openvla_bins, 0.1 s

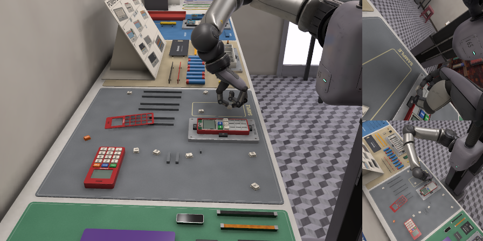R 131 -34 914, -14 90 42, 98 18 -7, 2, tips 15 29 91, 16 48 92, 5 37 56, -8 35 50. Base. Camera 473, -1 -87 -50

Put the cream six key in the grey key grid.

128 133 126 128 126 127 0 128 128 128 128 128 128 128 128 128 128 128 128 128 128 128
